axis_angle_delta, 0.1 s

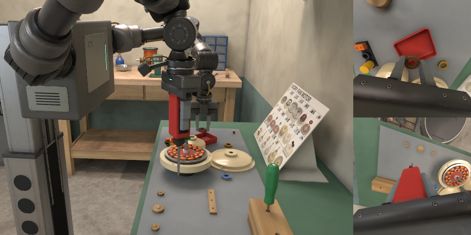R 416 -260 294, 0 0 -100, -54 84 0, 42. L 482 261 87, 0 -1 -100, 100 3 0, 33. Base. Camera 463 -956 539, -7 95 -32, 100 8 2

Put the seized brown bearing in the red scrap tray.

right position: 0.0 0.0 0.1; gripper: 3.0
left position: 0.4 1.5 -0.7; rotation: 0.29 -0.11 0.95 1.6; gripper: 2.4
